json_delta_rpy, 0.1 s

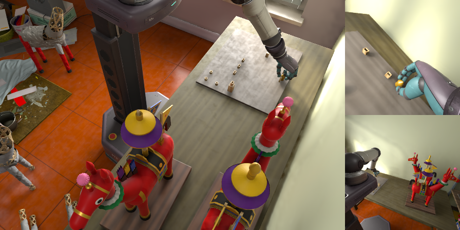R 562 407 716, 0 0 -100, 93 37 0, 18, tips 15 29 125, 24 62 126, 6 63 126, -10 40 66, -21 39 60. Base. Camera 734 -622 1672, -37 45 -81, 77 63 0

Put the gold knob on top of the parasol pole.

{"arm": {"grip": 0.01, "thumb": {"thumb_x": -0.5, "thumb_y": -1.3, "thumb_z": 0.1}, "index": {"index_x": -0.5, "index_y": -1.9, "index_z": 0.0}, "middle": {"middle_x": 0.0, "middle_y": -1.9, "middle_z": 0.1}}}
